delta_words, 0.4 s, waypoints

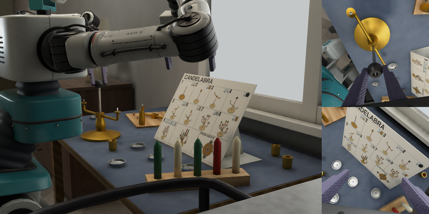R 89 95 1122, 17 92 35, 90 0 -43, 128. L -238 181 1415, 16 91 -39, 92 0 39, 36. Base. Camera 401, 0 19 98, 100 0 0

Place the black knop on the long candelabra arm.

R right 0 L down 49 close 10 B500500500
